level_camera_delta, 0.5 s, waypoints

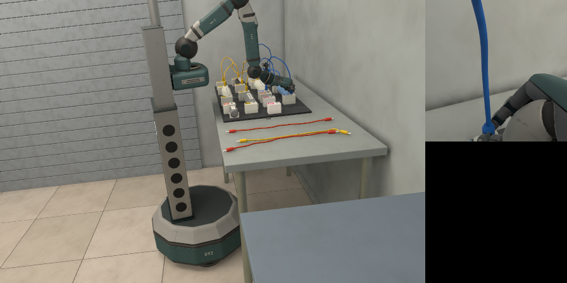R 375 485 1754, 48 73 49, 78 -9 -62, 1, tips 18 35 124, 16 58 126, 7 45 63. Base. Camera 1371, -4 39 92, 100 10 0

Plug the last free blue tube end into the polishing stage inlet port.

R499511500500500501499t502530486i506469483m500500500
